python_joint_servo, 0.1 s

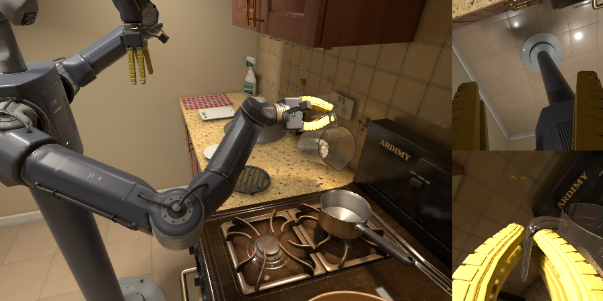R joints 69 36 -58 92 22 -64 -39, 872 -258 324, 100 -2 -9, -9 -48 -87, 7. L joints 115 29 -72 124 -98 126 -133, 354 91 385, 0 0 -100, -19 -98 0, 110. Camera 392 -870 623, 23 83 -50, 96 -27 -2
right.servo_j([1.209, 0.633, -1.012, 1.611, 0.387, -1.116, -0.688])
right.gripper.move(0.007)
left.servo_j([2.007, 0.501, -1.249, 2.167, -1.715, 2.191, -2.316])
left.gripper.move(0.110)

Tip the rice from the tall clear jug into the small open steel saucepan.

right.servo_j([1.180, 0.673, -0.976, 1.593, 0.382, -1.032, -0.659])
right.gripper.move(0.001)
